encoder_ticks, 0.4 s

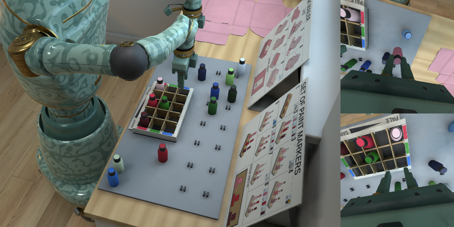R joints 119 10 -108 96 128 -87 106, 489 1 115, 0 0 -100, -1 100 0, 36. L joints 114 46 -97 117 127 -104 104, 473 181 143, 1 -1 -100, 0 100 -1, 20. Torso joints 197. Base. Camera 718 -927 983, -19 65 -74, 96 28 -1
3403,2166,817,3138,3505,1058,3259,36,3348,2567,939,3382,3497,869,3226,20,197,0,0,2048

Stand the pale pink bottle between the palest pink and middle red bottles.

3353,2146,835,2910,3535,995,3092,36,3408,2420,936,3391,3549,893,3361,16,197,0,0,2048
